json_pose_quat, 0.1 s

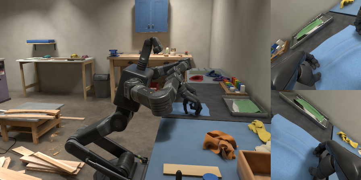R 434 -167 16, 1 7 -100, 100 2 1, 39, tips 15 19 125, 24 73 125, 6 73 125, -10 40 66, -21 39 59. L 424 39 15, 2 -6 -100, -100 -3 -2, 15, tips 16 -33 123, 23 -62 125, 6 -63 124, -10 -42 59, -21 -41 53. Base. Camera 379 -1465 459, -20 95 -24, 98 21 -2
{"right": {"position": [0.434, -0.167, 0.016], "rotation": [0.019, -0.699, -0.715, -0.028], "gripper": 0.039, "thumb": [0.015, 0.019, 0.125], "index": [0.024, 0.073, 0.125], "middle": [0.006, 0.073, 0.125], "ring": [-0.010, 0.040, 0.066], "little": [-0.021, 0.039, 0.059]}, "left": {"position": [0.424, 0.039, 0.015], "rotation": [0.016, 0.716, -0.697, 0.028], "gripper": 0.015, "thumb": [0.016, -0.033, 0.123], "index": [0.023, -0.062, 0.125], "middle": [0.006, -0.063, 0.124], "ring": [-0.010, -0.042, 0.059], "little": [-0.021, -0.041, 0.053]}, "base": [0.000, 0.000, 0.000]}

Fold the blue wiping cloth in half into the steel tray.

{"right": {"position": [0.434, -0.167, 0.012], "gripper": 0.009, "thumb": [0.017, 0.041, 0.120], "index": [0.023, 0.063, 0.124], "middle": [0.006, 0.063, 0.123], "ring": [-0.010, 0.040, 0.064], "little": [-0.020, 0.039, 0.056]}, "left": {"position": [0.423, 0.038, 0.011], "rotation": [0.018, 0.716, -0.698, 0.026], "gripper": 0.007, "thumb": [0.016, -0.037, 0.122], "index": [0.023, -0.059, 0.124], "middle": [0.006, -0.059, 0.123], "ring": [-0.010, -0.043, 0.057], "little": [-0.022, -0.041, 0.052]}}
